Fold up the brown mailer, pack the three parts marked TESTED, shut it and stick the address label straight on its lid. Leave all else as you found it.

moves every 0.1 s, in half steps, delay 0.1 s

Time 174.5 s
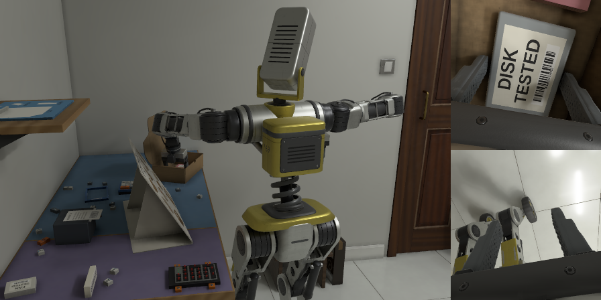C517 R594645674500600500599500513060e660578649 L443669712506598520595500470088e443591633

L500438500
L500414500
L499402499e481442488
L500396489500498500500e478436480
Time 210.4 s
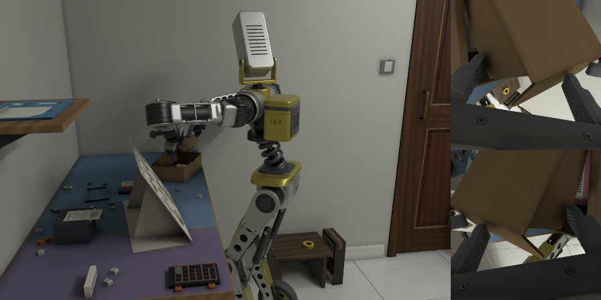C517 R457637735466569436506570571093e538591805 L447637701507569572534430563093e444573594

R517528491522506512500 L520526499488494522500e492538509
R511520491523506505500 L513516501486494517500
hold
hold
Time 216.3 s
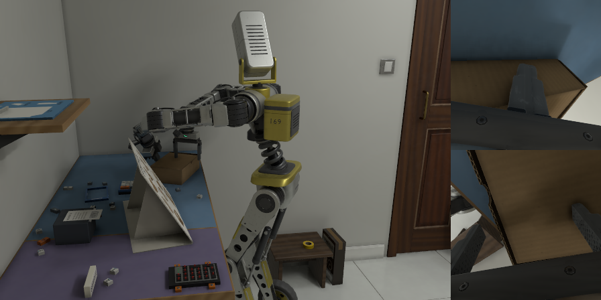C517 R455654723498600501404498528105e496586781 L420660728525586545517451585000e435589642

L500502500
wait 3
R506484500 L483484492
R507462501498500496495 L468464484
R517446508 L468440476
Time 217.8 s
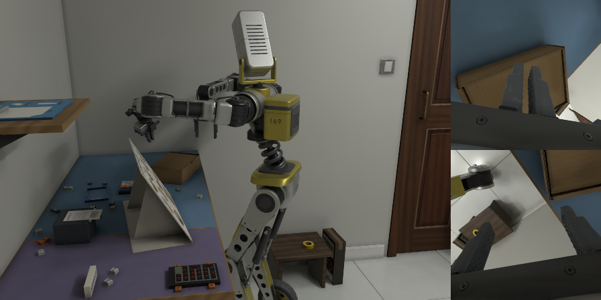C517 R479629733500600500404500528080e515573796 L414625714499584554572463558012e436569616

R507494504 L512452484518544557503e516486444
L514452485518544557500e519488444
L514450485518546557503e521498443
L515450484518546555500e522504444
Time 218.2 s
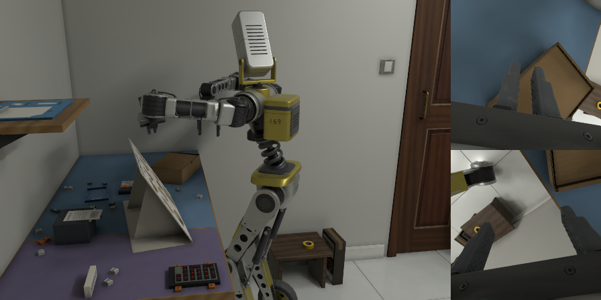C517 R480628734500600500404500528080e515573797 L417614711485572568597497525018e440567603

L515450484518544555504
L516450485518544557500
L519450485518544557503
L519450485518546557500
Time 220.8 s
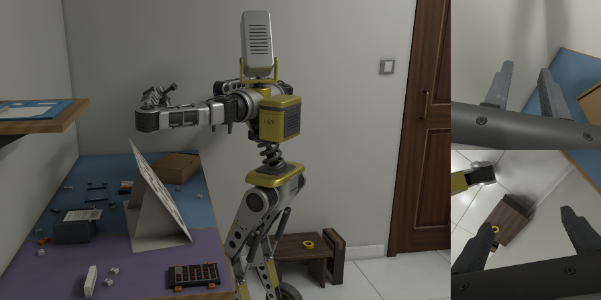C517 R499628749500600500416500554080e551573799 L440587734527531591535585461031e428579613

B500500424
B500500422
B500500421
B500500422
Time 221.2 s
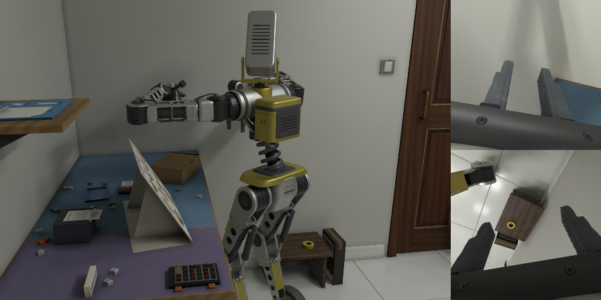C517 R518628757500600500431500573080e580573794 L457588757548531582525585453031e416579642

B500500424
B500500426
B500500430
B500500436
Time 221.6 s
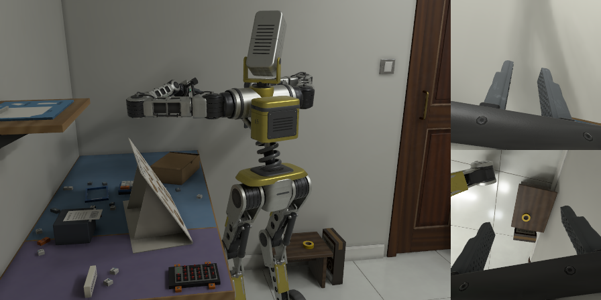C517 R535628761500600500447500585080e600573785 L475587773564531571515585449031e412579664

B500500442
B500500449
B500500457
L497500500 B500500466
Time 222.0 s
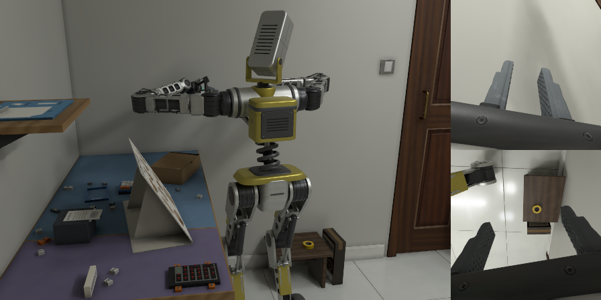C517 R551628760500600500464500593080e622573770 L494588784576531558505585447031e412579693

B500500475
B500500485
R497500500 L499500499
B494500501
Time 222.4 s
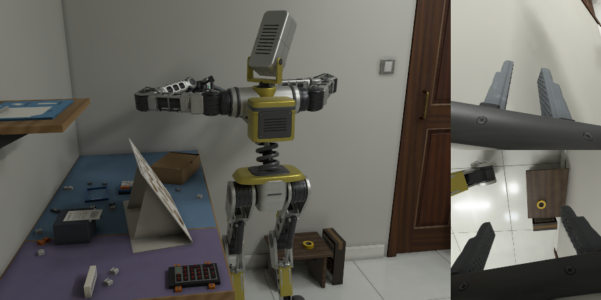C517 R555628760500600500469500595080e626573766 L499587786578531554502585447031e413579699

B484500506
B473500510
B463500513
B454499516
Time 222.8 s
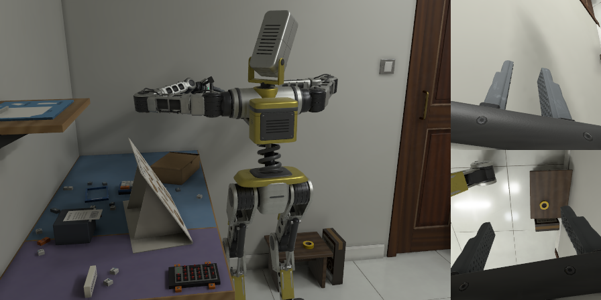C517 R554628752500600500467500594080e626573761 L498588777577531555503585447031e414579690

R501500499 B446499519
B440499521
L499498499 B437499523
L499500499 B435498524
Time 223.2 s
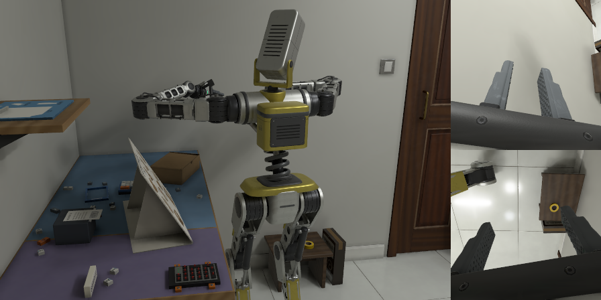C517 R555628725501600500461500592080e626573738 L497587746573531561507585448031e420579651

B435498523
B438499522
B442499521
R499500501 B447499520
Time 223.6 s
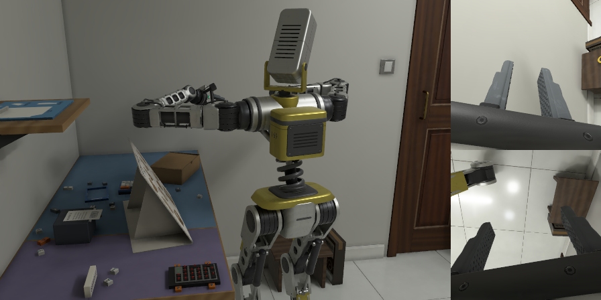C517 R558628701500600500455500589080e627573721 L498587718569531565510585448031e426579624

B454499517
B463499513
B473500510
B484500506
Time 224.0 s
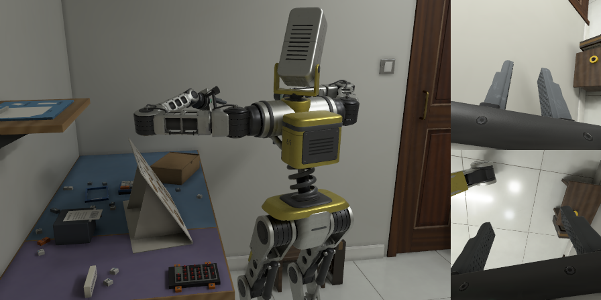C517 R560628682500600500450500587080e629573703 L501587696566531569513585449031e434579594

B494500503
B501500504
B503500510
B503500519
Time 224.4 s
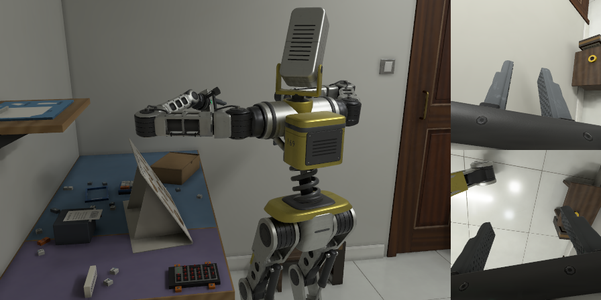C517 R559628682500600500449500586080e628573703 L499588695564531570514585449031e435579590

B503500527
B504500533
B505500540
B506501546
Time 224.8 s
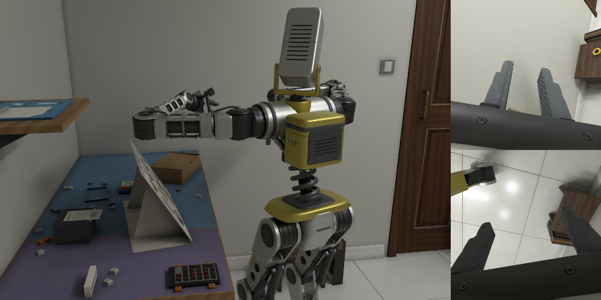C517 R552628682500600500442500581080e620573709 L491587690558531575518585450031e435579583

R499500499 L499500499 B507501552
B508500558
B509500563
L500500500 B510501567
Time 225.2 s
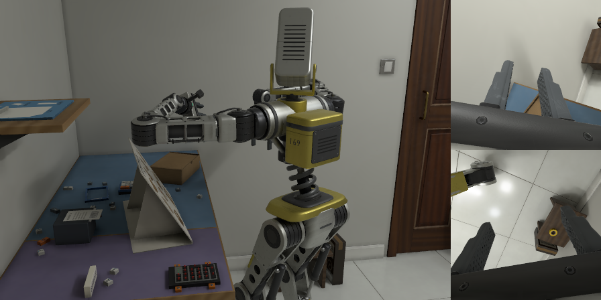C517 R534628681500600500427500569080e593573721 L472587677543531585527585455031e439579559

B510501571
B510501575
R500500500 B511501578
B511501579
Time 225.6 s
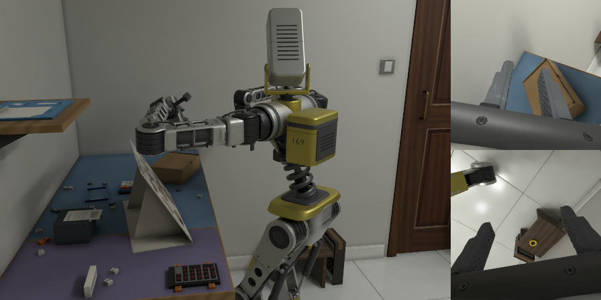C517 R516628676500600500415500553080e570573727 L456587660525531592536585461031e446579541

B511501581
B511501582
B512500582
B512500581
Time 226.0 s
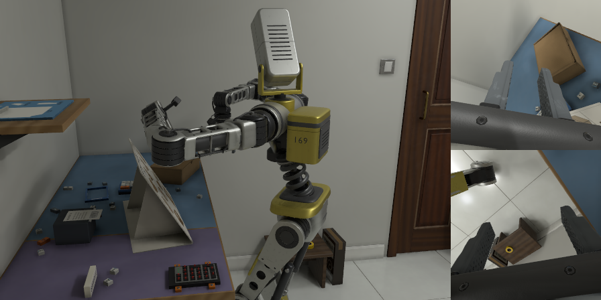C517 R495628666500600500405500530080e535573728 L441587635502531595544585471031e461579518

B511501579
B511501577
B510501575
B510501572
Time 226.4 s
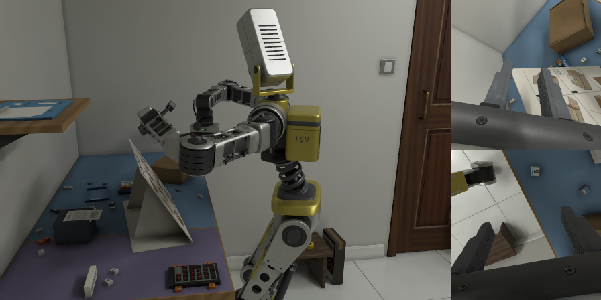C517 R478628651500600500400500506080e502573721 L433587608478531593550585483031e481579499

B510501568
B509500564
B508500559
B507500553
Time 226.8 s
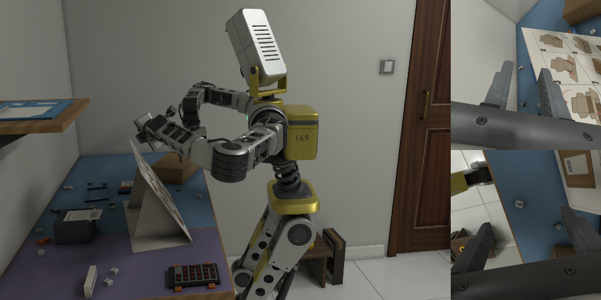C517 R465628634500600501401500483080e469573705 L432588582458531585553585495031e506579485

B507501547
B506501540
L499500501 B505500534
B503500527
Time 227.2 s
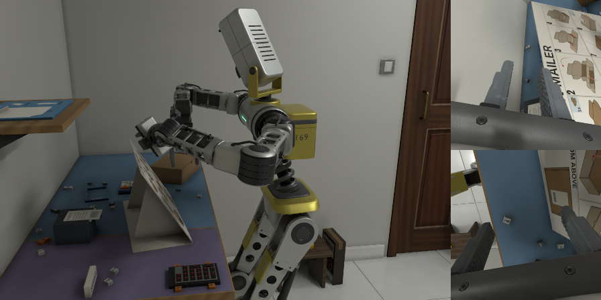C517 R461628624500600501404500472080e458573697 L433588568448531580553585501031e517579481

B502500520
B502500512
R500500503 L499500501 B501500505
hold
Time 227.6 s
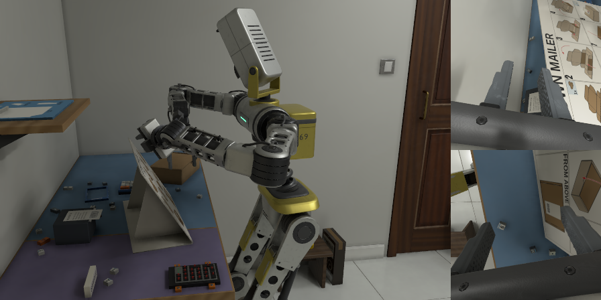C517 R459628619500600501406500466080e451573691 L435587563444531577553585504031e524579480

L501500501
hold
hold
hold
L476498475500498500500
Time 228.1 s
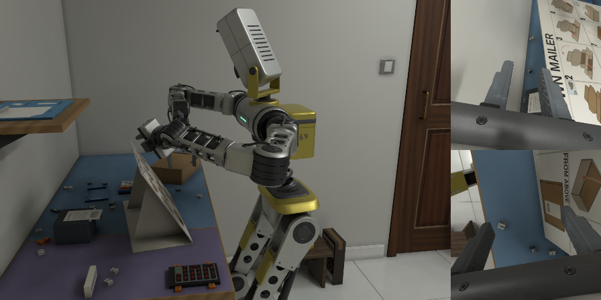C517 R459628619500600500406500466080e451573691 L435588563444531577553585504031e524579480

L447498451500496500500
L420508439
L403522440
L395544454500502500500e425528531
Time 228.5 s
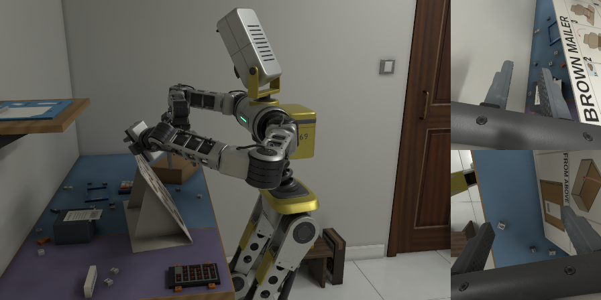C517 R459628619500600500406500466080e451573691 L421589552443531576553585505031e516583482

L397566473500506500500e418532541
L415592495e429542544
L438612511497496500500
L464622521496492502500
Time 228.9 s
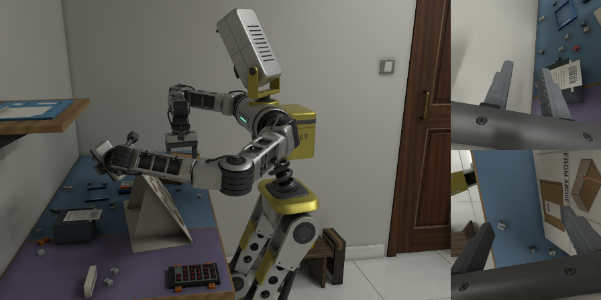C517 R459628619500600500406500466080e451573691 L401605548445531578553585503031e501592491

L480626528494490500500
L487624534494486500500e492550523
L492616539494484500500e497542521
L496596534494486500500
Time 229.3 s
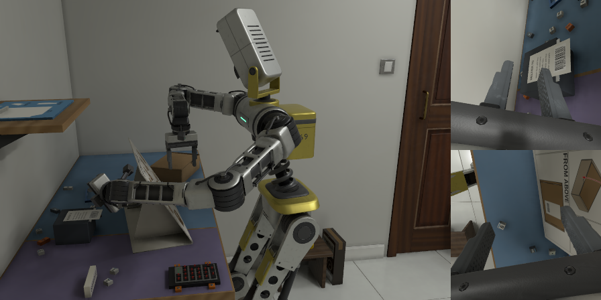C517 R459628619500600500406500466080e451573691 L396632554439534572553585505031e499604497

L498570526496488499500
L499536513
L502510504
L500500500
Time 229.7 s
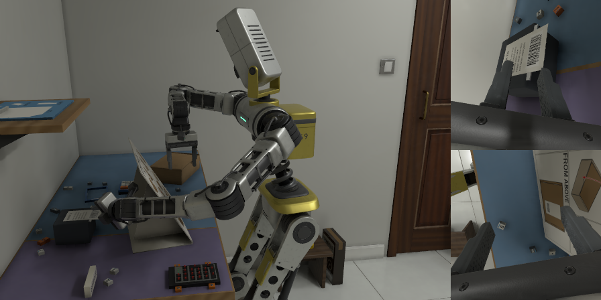C517 R459628619500600500406500466080e451573691 L396645559434536566553585506031e499609499

hold
L499502501
L499520507503506500500
L496536516507512501500
L493530529507514501500
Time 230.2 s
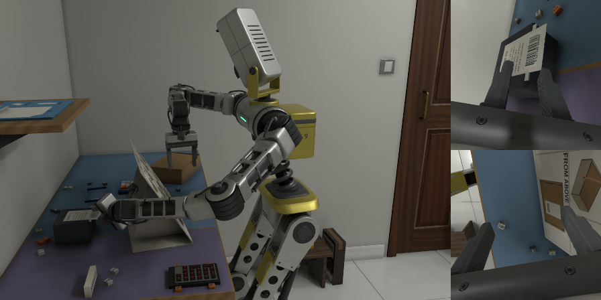C517 R459628619500600500406500466080e451573691 L396647560436535568553585506031e498611501

L489514536507512501497
L484504535504506501497
L484502529503502500500
L485498525
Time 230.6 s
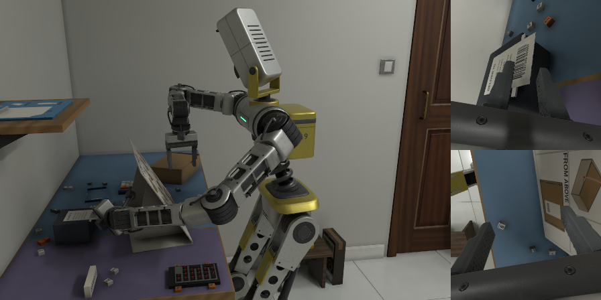C517 R459628619500600500406500466080e451573691 L394651567441531575553585506028e494617509

L485498522
L486492515
L490488507500500500497
L494490503
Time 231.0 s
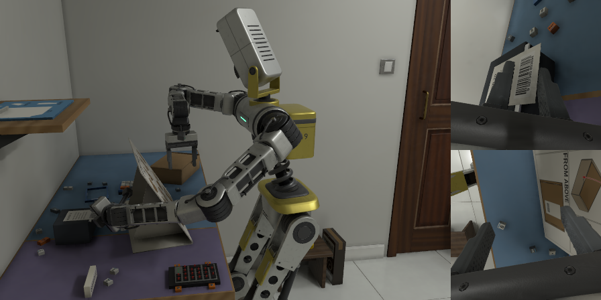C517 R459628619500600500406500466080e451573691 L390650571442531575553585506025e490616513

hold
hold
L500500500500500500475
hold
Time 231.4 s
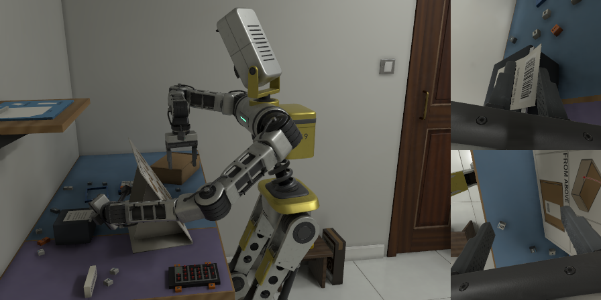C517 R459628619500600500406500466080e451573691 L390649572442531575553585506011e490616514

hold
hold
hold
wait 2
L500490500
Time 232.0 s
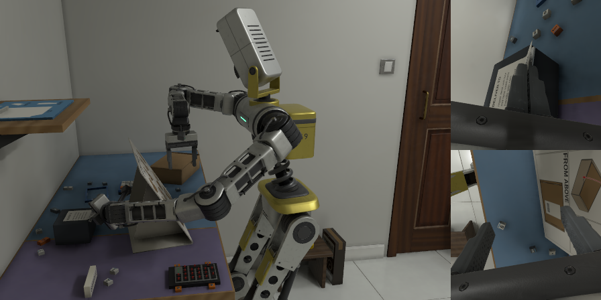C517 R459628619500600500406500466080e451573691 L390649572441531575553585506000e490616514

L500480500
L501468499
L501462496
L501452490500504500500
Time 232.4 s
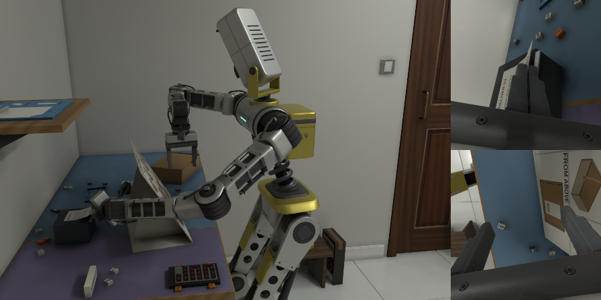C517 R459628619500600500406500466080e451573691 L390644572441531575553585506000e490613511

L499446483500506500500
L499444477500506500500
L501450476500508500500
L501468484
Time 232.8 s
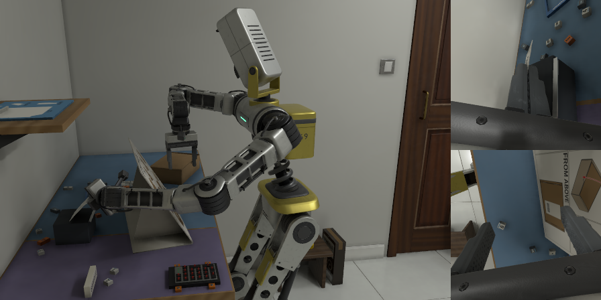C517 R459628619500600500406500466080e451573691 L390632568445531577553585504000e490607507

hold
hold
hold
L506476481e506480481
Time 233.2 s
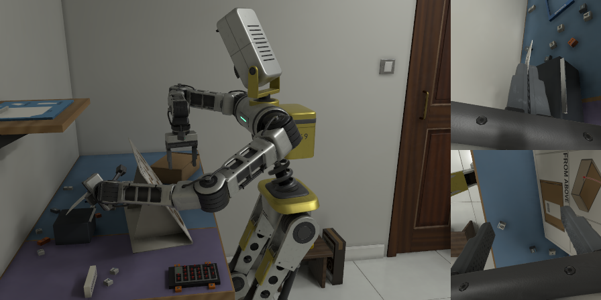C517 R459628619500600500406500466080e451573691 L390630566446531578553585503000e490607507

L515448460500502500500
L523422443500504500500
L530406438500504500500
L539396446e535446451
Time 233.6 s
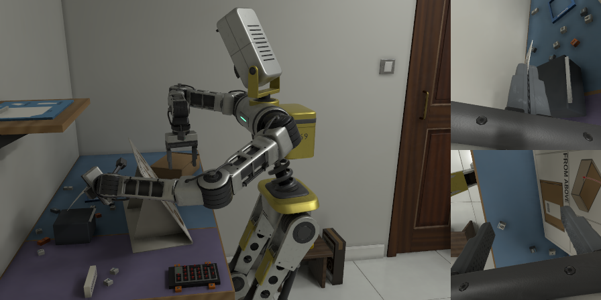C517 R459628619500600500406500466080e451573691 L394617556447531579553585502000e495599498

L547390461500500500500e539442452
L554388477500496500500e545444454
L562394492500494500500e552450458
L578414513500494500500e561456461
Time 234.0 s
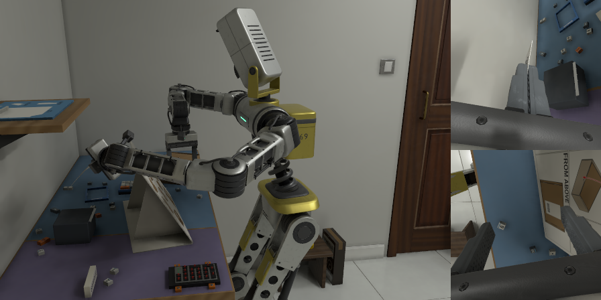C517 R459628619500600500406500466080e451573691 L403595549446531578553585503000e502589490

L596438532500496500500e569466463
L606462544500498500500e570472469
L605478551500498500500e570476475
L588488546501498499500
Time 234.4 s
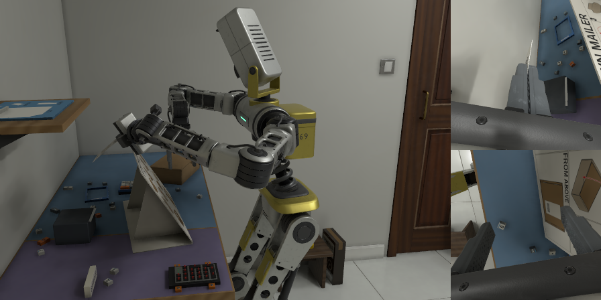C517 R459628619500600500406500466080e451573691 L426580556443531576552585505000e521579481

L565492533
L535496519500500500500
hold
hold
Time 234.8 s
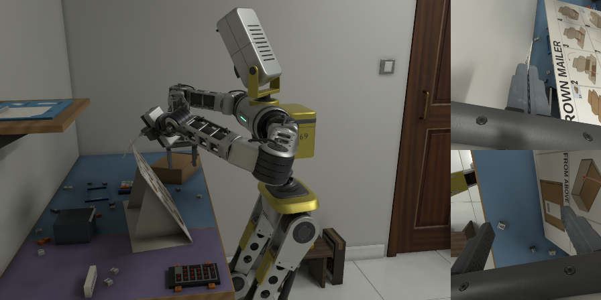C517 R459628619500600500406500466080e451573691 L438578562442531575552585506000e526578479

hold
B499500499
B492500491
B480500478
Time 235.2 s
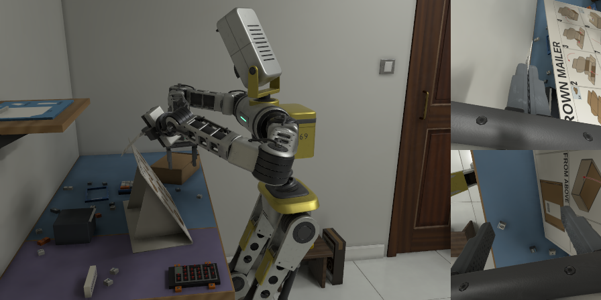C517 R459628619500600500406500467080e451573691 L438579562442531575553585506000e526578479

B466501462
R504498504 L504498504 B454502450
B445503441
B441503436
